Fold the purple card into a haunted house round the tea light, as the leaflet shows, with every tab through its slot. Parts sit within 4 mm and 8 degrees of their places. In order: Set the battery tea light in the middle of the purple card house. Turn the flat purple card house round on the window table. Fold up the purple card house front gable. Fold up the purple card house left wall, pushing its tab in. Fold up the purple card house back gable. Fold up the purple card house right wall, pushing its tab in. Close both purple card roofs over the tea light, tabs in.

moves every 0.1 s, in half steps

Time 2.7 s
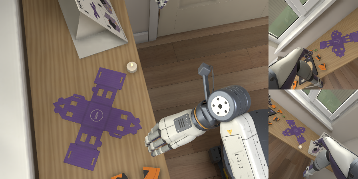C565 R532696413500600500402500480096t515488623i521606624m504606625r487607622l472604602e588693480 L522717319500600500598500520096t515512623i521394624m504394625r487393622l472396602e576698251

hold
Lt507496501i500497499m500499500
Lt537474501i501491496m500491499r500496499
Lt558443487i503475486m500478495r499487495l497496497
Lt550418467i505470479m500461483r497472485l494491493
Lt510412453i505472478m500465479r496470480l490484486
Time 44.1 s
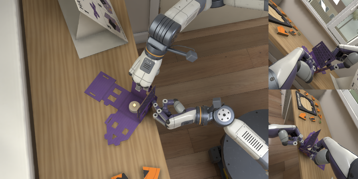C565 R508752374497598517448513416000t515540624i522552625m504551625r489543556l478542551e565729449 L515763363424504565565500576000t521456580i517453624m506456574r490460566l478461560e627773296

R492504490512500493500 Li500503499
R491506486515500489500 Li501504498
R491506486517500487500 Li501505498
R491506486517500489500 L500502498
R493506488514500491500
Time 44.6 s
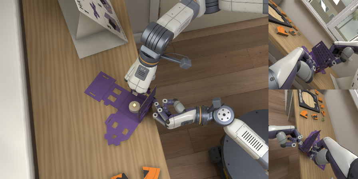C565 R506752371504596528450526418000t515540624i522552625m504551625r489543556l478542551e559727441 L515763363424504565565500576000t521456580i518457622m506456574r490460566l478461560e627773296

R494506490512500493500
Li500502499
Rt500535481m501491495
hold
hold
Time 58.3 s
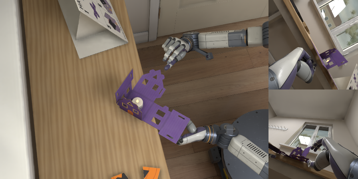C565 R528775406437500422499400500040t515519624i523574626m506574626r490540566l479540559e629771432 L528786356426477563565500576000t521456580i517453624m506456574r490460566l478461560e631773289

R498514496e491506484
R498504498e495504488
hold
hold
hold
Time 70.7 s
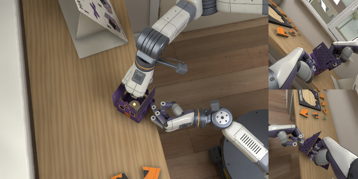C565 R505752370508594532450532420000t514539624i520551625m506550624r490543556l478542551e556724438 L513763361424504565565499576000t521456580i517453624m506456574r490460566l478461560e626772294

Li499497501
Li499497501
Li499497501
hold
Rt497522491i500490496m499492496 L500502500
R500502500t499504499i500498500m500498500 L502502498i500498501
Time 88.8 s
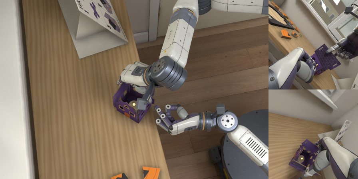C565 R498745365501600500417500556070t515488623i516602625m506544574r490540566l479539559e547709428 L517763358424504565565499576000t521456580i517452625m506456574r490460566l478461560e629773291

hold
R500500500
hold
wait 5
R500502500t500506501i500497500
Rt500510501i500495500
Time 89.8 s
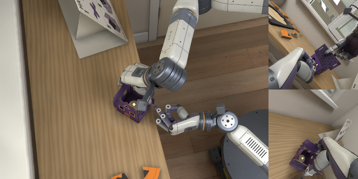C565 R498746365501600500417501556065t516491624i516598626m506544574r490540566l479539559e547709428 L517763358424504565565499576000t521456580i517452625m506456574r490460566l478461560e629773291

R500504500
R500502500t499507500i499505498
Rt499507500
Rt500505501i500504499
Rt500510501i500495501m500499498r500500498l500500498
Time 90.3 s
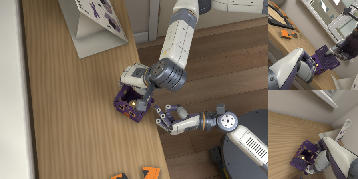C565 R498747365501600500417501556054t515502624i515596626m506544574r490540566l479539559e547709428 L517763358424504565565499576000t521456580i517452625m506456574r490460566l478461560e629773291

Rt501516501i501488502m500500497r500500497l501500497
Rt500516501i500488502m500500497
Rt500514499i500491500m500500497r500500497l501501497
Rt500510499i500494499m500500497r500500497
Rt500508498i500492498m500500497l500500498
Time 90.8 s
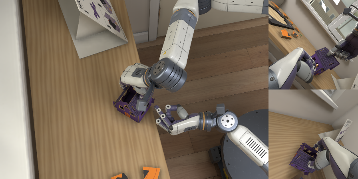C565 R498747365501600500417501556028t515520625i516581628m506544569r490540561l479540555e547709428 L517763358424504565565499576000t521456580i517452625m506456574r490460566l478461560e629773291

Rt501508498i501490497m500500497r500500497l500500498
Rt501509498i501490497m500500497l500500498
Rt501515498i501486497m500500497r500501498l500501498
Rt500509500i500494499
Rt499505500m500500501r499501500l500501501
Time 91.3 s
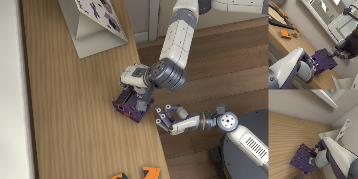C565 R498747365501600500417501556008t516532623i516567625m506544565r490541558l479541552e547709428 L517763358424504565565499576000t521456580i517452625m506456574r490460566l478461560e629773291

R500502500t499502500i499499500m500500502r499501502l500500502
Rt500503500i500497500m500500503
Rr500500502
Rt500504499i500496499l501499501
R500504502t500504499i500496499
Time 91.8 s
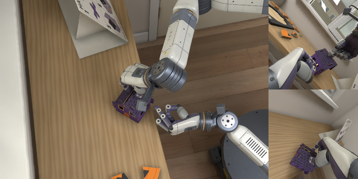C565 R498747365501600500417501556006t516534623i516566625m506544568r490541561l479540555e547709428 L517763358424504565565499576000t521456580i517452625m506456574r490460566l478461560e629773291

Rt500504499i500496499m500500501
hold
R500504500
hold
hold
R500506500
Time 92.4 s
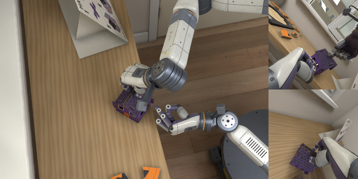C565 R498747365500600500417500556005t516535623i516566624m506544568r490541561l479540555e547709428 L518763358424504565565499576000t521456580i517452625m506456574r490460566l478461560e629773291

hold
hold
hold
Rt500502500i500499500 L498500500
R500502502t500499500i500500501 L494500498
R500494502t500498500i500502500 L490500496
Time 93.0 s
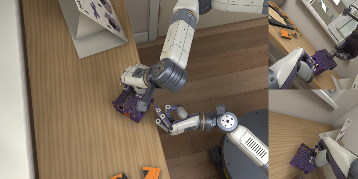C565 R498747365501600500417500556006t516535623i516566625m506544568r490541561l479540555e547709428 L517763357424504565565499576000t521456580i517452625m506456574r490460566l478461560e629773291

R500482502t500495500i500504500 L486500493
R504460502t500485501i500511500m500500501r500500501l500500501e494464504 L484498493498500500500
R512442505t500477501i500518501m500500502r500500502l500500502e493434516 L484496491
R527430513t499480501i499514501m500500504r500499503e497414526 L484496491
R543428522i499508500m500500504r500499503l500500502e504410536 L486498491500500498500
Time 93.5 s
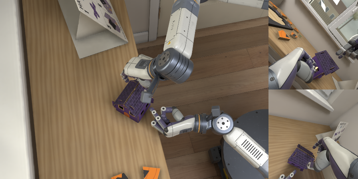C565 R501735367500600500417500556037t515512624i515584626m506544572r490540563l479540557e546698431 L513763356424504565565500576000t521456580i517452625m506456574r490460566l478461560e627773290

R559434531t500495500m500500503r500500502l500500502e514408543 L488498493
R568446537r500500502e522414547 L492498496
R572460539m500500501e528424549
R566468539t500499500l501500501e530436545 L498500500
R549480528e525454533
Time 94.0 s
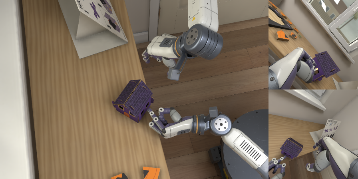C565 R518723376500600500417500556041t515508624i515585625m506543574r490540566l479540559e552678443 L512763355424505565565500576000t521456580i517452625m506456574r490460566l478461560e625772290

R529490517e515474519
R514496509e508486508
hold
hold
hold
L498500502
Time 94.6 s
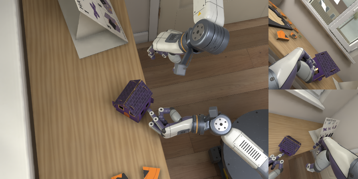C565 R520723377501600500417501556042t515508624i515585625m506543574r490540566l479540559e554674445 L512763355424505565565500576000t521456580i517452625m506456574r490460566l478461560e625772290

L496500504
L492500506
L488500507
L483500511
L479500513
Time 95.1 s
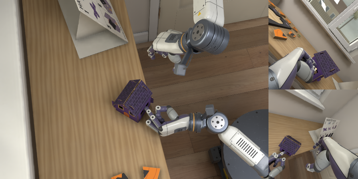C565 R520723377501600500417501556042t515508624i515585625m506543574r490540566l479540559e554674445 L509763357424505565565500576000t521456580i517452625m506456574r490460566l478461560e623772292

L477500515
L477500515e474490511
L481500513e472490503
L486500509e474490497
L500502500e487496487
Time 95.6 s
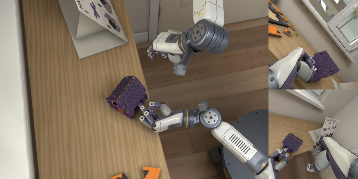C565 R520723377501600500417501556042t515508624i515585625m506543574r490540566l479540559e554674445 L504763360424505565565500576000t521456580i517452625m506456574r490460566l478461560e617769294

L516500491e501500476
L539498480
L559496475
L577494469
L587492472
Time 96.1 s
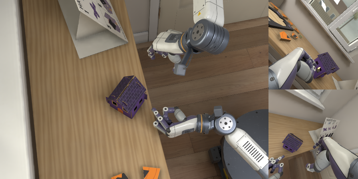C565 R520723377501600500417501556042t515508624i515585625m506543574r490540566l479540559e554674445 L517762354424505565565499576000t521456580i517452625m506456574r490460566l478461560e625772286

L587492474
L577492479
L555492486
L530494493e519500483
L512498497
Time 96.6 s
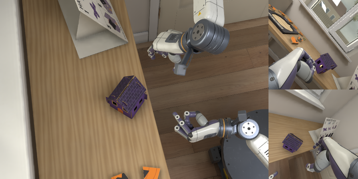C565 R520723377501600500417501556042t515508624i515585625m506543574r490540566l479540559e554674445 L532760350424505565565500576000t521456580i517452625m506456574r490460566l478461560e638773279

hold
hold
hold
hold
hold
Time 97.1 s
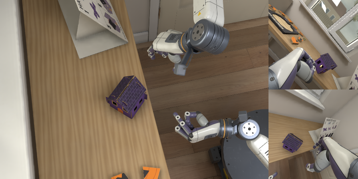C565 R520723377501600500417501556042t515508624i515585625m506543574r490540566l479540559e554674445 L532760350424505565565500576000t521456580i517452625m506456574r490460566l478461560e638773278

hold
hold
hold
hold
hold
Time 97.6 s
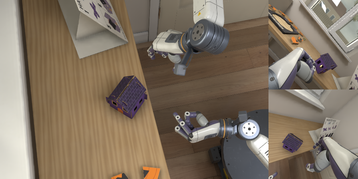C565 R520723377501600500417501556042t515508624i515585625m506543574r490540566l479540559e554674445 L532760350424505565565500576000t521456580i517452625m506456574r490460566l478461560e638773278

done
